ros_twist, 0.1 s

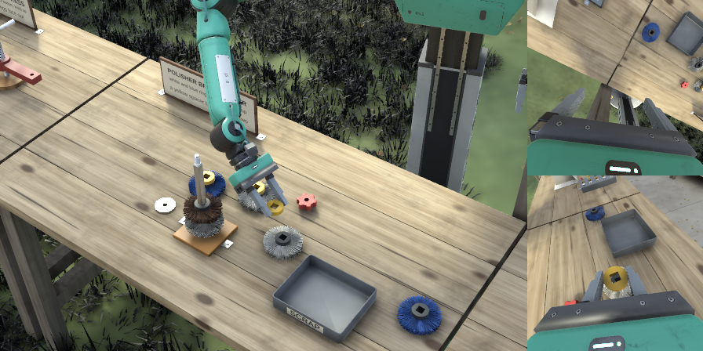R 556 -313 125, 38 69 -61, 87 -49 0, 42. L 475 249 486, 0 0 -100, 0 -100 0, 110. Camera 1862 150 1518, -69 -26 -68, -32 95 -3

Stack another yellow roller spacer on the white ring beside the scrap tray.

right_twist: {linear: {x: 0.025, y: 0.047, z: -0.188}, angular: {x: -0.07, y: -0.05, z: 0.10}}
right_gripper: {position: 0.033}
left_twist: {linear: {x: 0.000, y: 0.000, z: 0.000}, angular: {x: 0.00, y: 0.00, z: 0.00}}
left_gripper: {position: 0.110}
